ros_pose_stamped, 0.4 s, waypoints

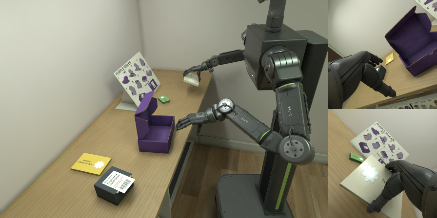R 382 -495 911, 38 -2 -92, 92 -6 38, 81, tips 13 -19 99, 17 97 100, 3 97 102, -10 96 99, -23 89 85. L 419 207 988, 43 -1 -90, -90 2 -43, 81, tips 12 9 103, 18 -86 105, 3 -88 105, -11 -88 103, -23 -86 87. Base. Camera 425 1057 1629, 9 -84 -53, -100 -7 -7
right_pose: {position: {x: 0.3819, y: -0.4954, z: 0.9109}, orientation: {x: 0.714, y: 0.673, z: 0.137, w: 0.140}}
right_gripper: {position: 0.0806}
right_thumb: {thumb_x: 0.0127, thumb_y: -0.0190, thumb_z: 0.0987}
right_index: {index_x: 0.0175, index_y: 0.0970, index_z: 0.0996}
right_middle: {middle_x: 0.0034, middle_y: 0.0965, middle_z: 0.1015}
right_ring: {ring_x: -0.0104, ring_y: 0.0961, ring_z: 0.0993}
right_little: {little_x: -0.0233, little_y: 0.0891, little_z: 0.0850}
left_pose: {position: {x: 0.4191, y: 0.2069, z: 0.9875}, orientation: {x: -0.682, y: 0.697, z: -0.158, w: 0.157}}
left_gripper: {position: 0.0806}
left_thumb: {thumb_x: 0.0123, thumb_y: 0.0088, thumb_z: 0.1034}
left_index: {index_x: 0.0179, index_y: -0.0859, index_z: 0.1053}
left_middle: {middle_x: 0.0030, middle_y: -0.0879, middle_z: 0.1051}
left_ring: {ring_x: -0.0107, ring_y: -0.0883, ring_z: 0.1025}
left_little: {little_x: -0.0234, little_y: -0.0858, little_z: 0.0869}
base: {forward: 0.0000, left: 0.0000, turn_left: 0.000}

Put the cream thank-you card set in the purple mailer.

right_pose: {position: {x: 0.4009, y: -0.3748, z: 0.9146}, orientation: {x: 0.706, y: 0.676, z: 0.150, w: 0.150}}
right_thumb: {thumb_x: 0.0102, thumb_y: -0.0052, thumb_z: 0.1027}
right_index: {index_x: 0.0173, index_y: 0.0869, index_z: 0.1033}
right_middle: {middle_x: 0.0036, middle_y: 0.0914, middle_z: 0.1029}
right_ring: {ring_x: -0.0102, ring_y: 0.0904, ring_z: 0.1012}
right_little: {little_x: -0.0235, little_y: 0.0891, little_z: 0.0843}
left_pose: {position: {x: 0.4195, y: 0.2073, z: 0.9872}, orientation: {x: -0.682, y: 0.697, z: -0.159, w: 0.157}}
left_thumb: {thumb_x: 0.0123, thumb_y: 0.0089, thumb_z: 0.1033}
left_index: {index_x: 0.0180, index_y: -0.0873, index_z: 0.1046}
left_middle: {middle_x: 0.0030, middle_y: -0.0881, middle_z: 0.1051}
left_ring: {ring_x: -0.0107, ring_y: -0.0885, ring_z: 0.1025}
left_little: {little_x: -0.0237, little_y: -0.0863, little_z: 0.0866}
base: {forward: 0.0001, left: 0.0004, turn_left: 0.000}
